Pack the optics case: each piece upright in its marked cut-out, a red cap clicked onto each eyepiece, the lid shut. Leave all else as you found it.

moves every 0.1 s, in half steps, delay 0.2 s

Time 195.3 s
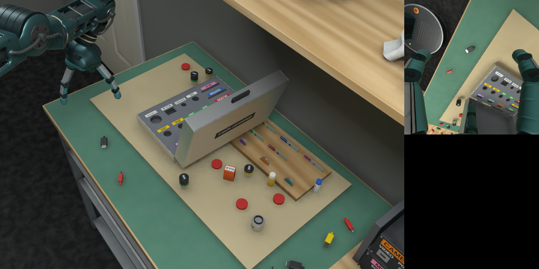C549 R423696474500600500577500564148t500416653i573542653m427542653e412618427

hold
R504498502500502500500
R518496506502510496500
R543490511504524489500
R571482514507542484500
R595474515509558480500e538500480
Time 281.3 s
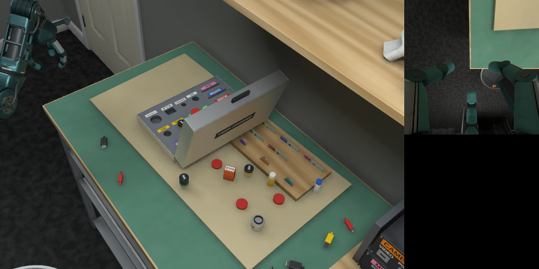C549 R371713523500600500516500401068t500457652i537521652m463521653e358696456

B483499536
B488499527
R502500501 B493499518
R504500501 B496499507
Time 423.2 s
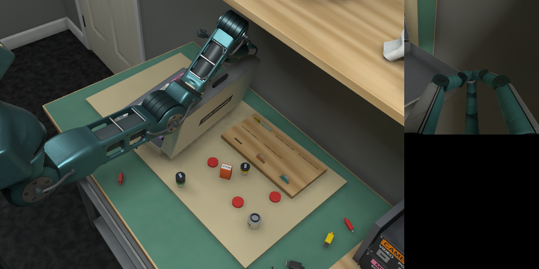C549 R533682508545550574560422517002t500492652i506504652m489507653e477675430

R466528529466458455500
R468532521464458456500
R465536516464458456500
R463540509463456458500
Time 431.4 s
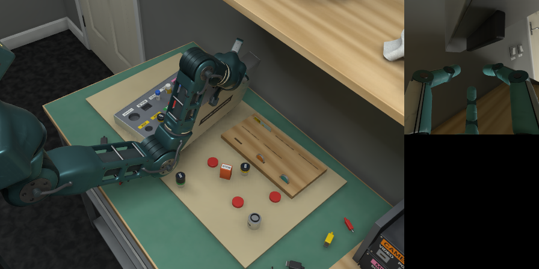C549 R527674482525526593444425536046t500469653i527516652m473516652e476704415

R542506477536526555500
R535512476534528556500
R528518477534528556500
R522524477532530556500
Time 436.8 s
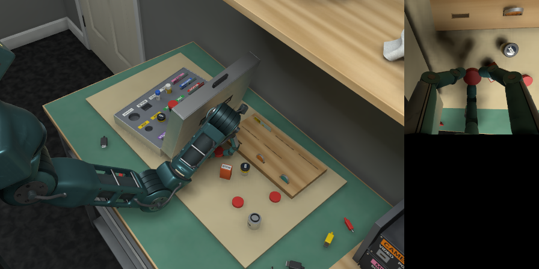C549 R517728448505599514511513402028t500480652i520511652m480512652e474718401

R499370510523514494500m513493494
R486372520521510493500
R469378534518508493500
R454390547517504494500
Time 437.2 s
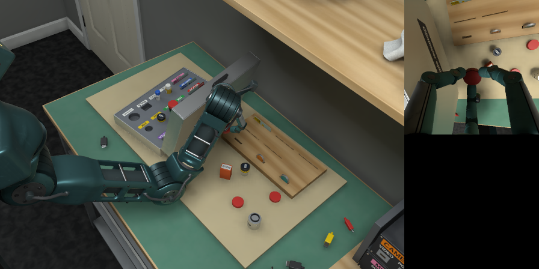C549 R518701450512595529502529404028t500480652i520511652m480512652e482707402

R435418566516500496500
R420450578513498496500
R410494586506496497500
R409530584497494497500
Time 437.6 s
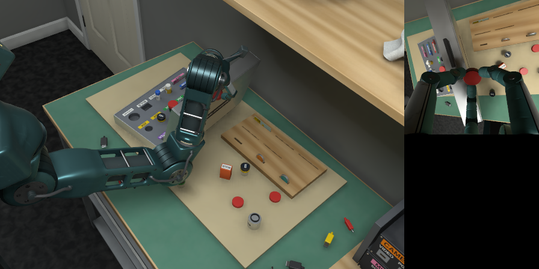C549 R508681461516590540501540408028t500480652i520511652m480512652e481699413

R414564576489492500500
R424584563483492503500
R434602550477494506500
R439610541473494507500
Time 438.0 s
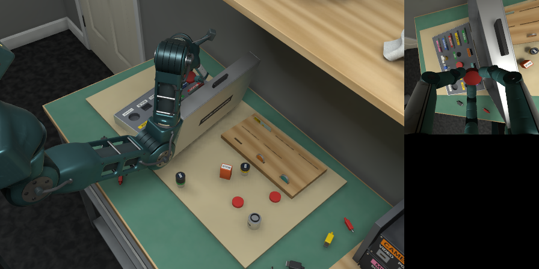C549 R490689477516592537506537407028t500480652i520511652m480512652e466706425

R445616536472492509500
R449616531470492510500
R458612526469494512500
R463602520472496512500
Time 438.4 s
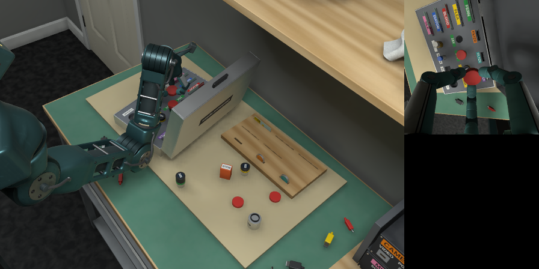C549 R477712485509598519509519402028t500480652i520511652m480512652e453715428

R475582514479496510500
R484560507487498507500
R494532503
R497512500499500501500
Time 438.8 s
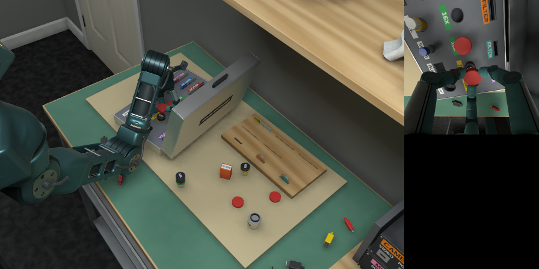C549 R470731488501600501511501401028t500480652i520511652m480512652e447719428

R500500500
hold
hold
hold
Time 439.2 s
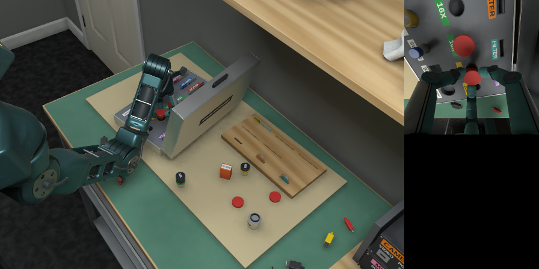C549 R470734488500600500511500401028t500480652i520511652m480512652e447719427

hold
R500498500
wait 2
Rt500509496i487494494m514493494
Ri487494494m514493494
R501500501i487494494m514493494
R501504501i487494494m514493494
R500508503i487494494m514493494
R499510501i487494494m514493494
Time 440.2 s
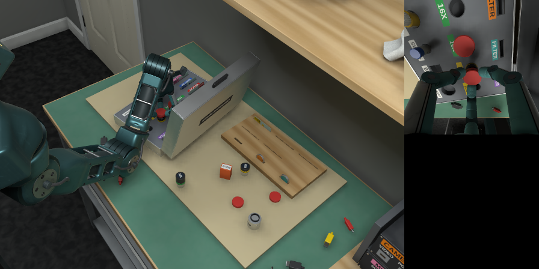C549 R470734489500600500511500401028t500479652i520511652m480512652e447719427

R499508501i487494494m514493494
R500508500i487494494m514493494
R500510500i487494494m514493494
R500512500i487494494m514493494
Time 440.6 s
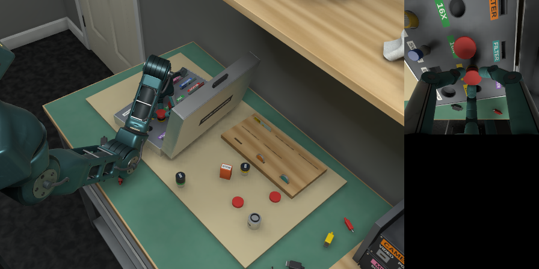C549 R470736489500600500511500401028t500479652i520511652m480512652e447720427

R500510500i486494494m514493494
Ri486494494m514493494
Ri486494494m514493494
Ri486494494m514493494
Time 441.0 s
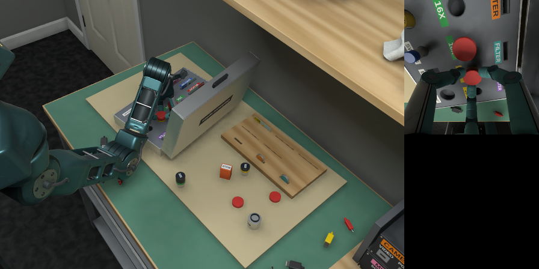C549 R470738489500600500511500401028t500480652i520511652m480512652e446720426

Ri486494494m514493494
Rt500515493i479490489m521489489
R500502500t500521489i472486483m528485483
R500506500i472486483m528485483
R500510500t500521489i472486482m528485482
R500514500i472486483m528485482
R500520500i472486483m528485482
R500524500i473486483m528485482
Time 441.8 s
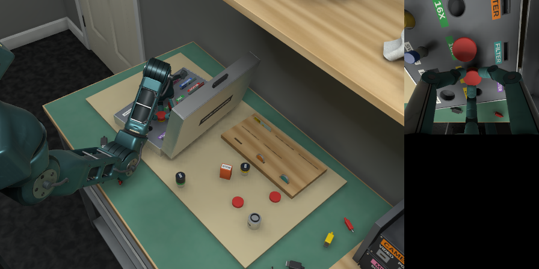C549 R470738489500600500511500401026t500480651i519511651m480511651e446721426

R500528500i473486483m528485483
R500530500
R500530500
hold
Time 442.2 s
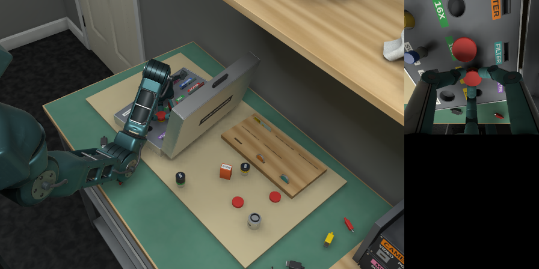C549 R470738489501600501511501401026t500481651i519511650m480511651e446721426

hold
R500532500
R500536500
R500538500
R500538500
R500538500
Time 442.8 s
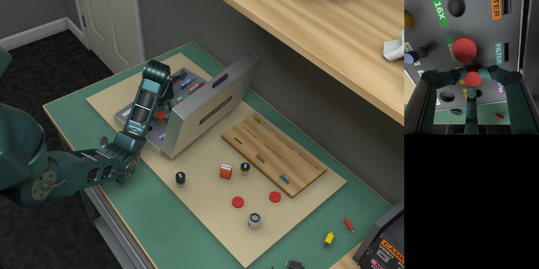C549 R470739489501600502511501401026t500481651i519511650m480511651e446721425

hold
hold
hold
R499512496t500515493i480488490m522487489
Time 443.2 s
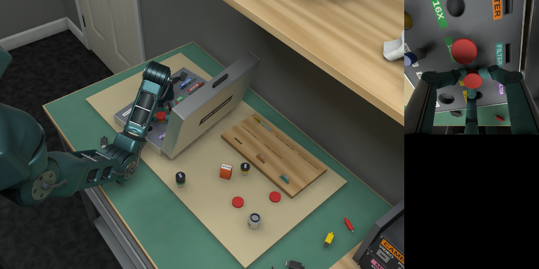C549 R470740489501600501511501401026t500482650i519511650m479512651e446722425

R500498497t500505498i493496497m508495497
R499494499t500500499i499500500m499500500
R499490499t500499500i501500500
Rt500499500i501500500m499500500
